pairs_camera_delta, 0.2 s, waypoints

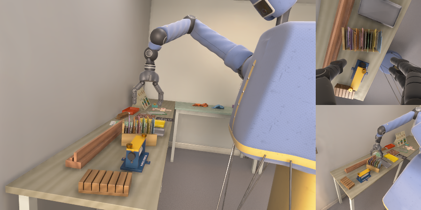R -60 -18 1022, -9 98 18, 98 5 20, 120, tips 0 -72 176, 15 71 178, -15 70 178. Camera 428, 9 -98 -17

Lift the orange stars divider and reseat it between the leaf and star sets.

done
